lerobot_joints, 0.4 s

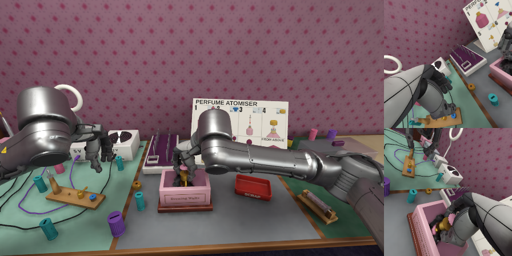R joints 71 42 -58 124 56 -82 56, 590 -1 911, 0 -1 -100, 82 58 -1, 34, tips 15 27 134, 25 78 135, 6 77 135, -11 43 71. L joints 54 61 -29 134 61 -104 68, 576 244 976, 0 0 -100, -100 0 0, 33, tips 15 -26 134, 25 -75 135, 7 -75 135, -11 -43 72. Torso joints 570. Base. Camera 147 -3 1299, 89 -4 -44, -5 -100 0
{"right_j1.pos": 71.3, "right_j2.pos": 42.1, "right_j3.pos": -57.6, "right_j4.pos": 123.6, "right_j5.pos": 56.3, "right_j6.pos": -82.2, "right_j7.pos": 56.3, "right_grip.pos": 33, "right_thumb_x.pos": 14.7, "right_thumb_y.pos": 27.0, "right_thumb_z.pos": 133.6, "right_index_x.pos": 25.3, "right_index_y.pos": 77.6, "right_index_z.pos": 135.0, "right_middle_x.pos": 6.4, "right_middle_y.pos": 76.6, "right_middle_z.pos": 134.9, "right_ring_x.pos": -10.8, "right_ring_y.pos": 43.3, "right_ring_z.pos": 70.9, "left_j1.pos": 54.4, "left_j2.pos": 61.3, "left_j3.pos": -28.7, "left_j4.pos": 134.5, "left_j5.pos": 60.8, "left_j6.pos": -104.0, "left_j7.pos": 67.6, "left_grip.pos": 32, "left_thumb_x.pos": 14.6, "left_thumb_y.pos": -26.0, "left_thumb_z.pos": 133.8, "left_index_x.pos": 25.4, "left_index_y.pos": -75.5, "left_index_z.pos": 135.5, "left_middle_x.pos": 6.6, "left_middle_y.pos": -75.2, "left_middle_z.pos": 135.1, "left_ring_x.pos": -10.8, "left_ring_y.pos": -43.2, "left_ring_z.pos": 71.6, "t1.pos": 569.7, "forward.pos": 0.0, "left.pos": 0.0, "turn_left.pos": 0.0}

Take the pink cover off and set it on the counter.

{"right_j1.pos": 71.7, "right_j2.pos": 45.1, "right_j3.pos": -53.4, "right_j4.pos": 114.8, "right_j5.pos": 83.5, "right_j6.pos": -67.7, "right_j7.pos": 7.4, "right_grip.pos": 38, "right_thumb_x.pos": 13.5, "right_thumb_y.pos": 22.4, "right_thumb_z.pos": 134.0, "right_index_x.pos": 25.5, "right_index_y.pos": 77.9, "right_index_z.pos": 135.2, "right_middle_x.pos": 7.4, "right_middle_y.pos": 78.6, "right_middle_z.pos": 135.3, "right_ring_x.pos": -10.7, "right_ring_y.pos": 44.1, "right_ring_z.pos": 71.4, "left_j1.pos": 54.5, "left_j2.pos": 61.2, "left_j3.pos": -28.8, "left_j4.pos": 134.5, "left_j5.pos": 60.8, "left_j6.pos": -104.1, "left_j7.pos": 67.7, "left_grip.pos": 32, "left_thumb_x.pos": 14.4, "left_thumb_y.pos": -25.9, "left_thumb_z.pos": 133.8, "left_index_x.pos": 25.5, "left_index_y.pos": -75.7, "left_index_z.pos": 135.5, "left_middle_x.pos": 6.9, "left_middle_y.pos": -74.7, "left_middle_z.pos": 135.1, "left_ring_x.pos": -10.1, "left_ring_y.pos": -43.3, "left_ring_z.pos": 71.7, "t1.pos": 569.7, "forward.pos": 0.0, "left.pos": -0.2, "turn_left.pos": 0.0}
